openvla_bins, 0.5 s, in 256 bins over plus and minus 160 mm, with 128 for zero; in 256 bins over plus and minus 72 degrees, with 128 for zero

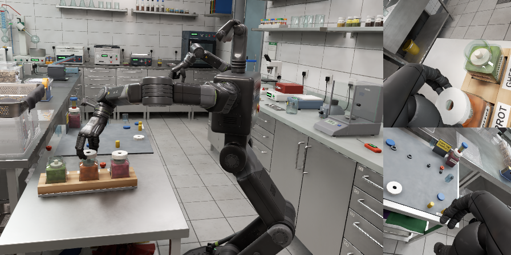R -83 -247 1963, -5 96 26, -100 -6 4, 30, tips 15 25 125, 24 69 126, 6 69 125, -10 40 66, -21 39 60. L -382 96 1271, -5 96 27, 40 -23 89, 52, tips 15 -12 124, 24 -79 126, 6 -78 125, -10 -43 56, -22 -41 51. Base. Camera 585, 5 -96 -26

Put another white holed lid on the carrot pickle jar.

127 128 128 128 128 128 80 128 128 128 128 128 128 128 128 128 128 128 128 128 128 128 128 129 130 128 128 128 99 128 128 128 128 128 128 128 128 128 128 128 128 128 128 128 128 128 128
